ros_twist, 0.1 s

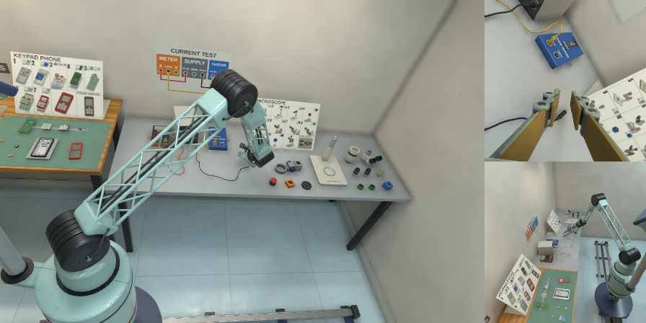R 858 -473 811, 74 21 -64, 64 -50 58, 26. Base. Camera -419 -396 1940, 73 -5 -69, 10 -98 17

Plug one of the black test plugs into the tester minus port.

twist: {linear: {x: -0.011, y: -0.065, z: -0.016}, angular: {x: 0.68, y: 0.09, z: -0.71}}
gripper: {position: 0.026}
cmd_vel: {linear: {x: 0.000, y: 0.000}, angular: {z: 0.00}}
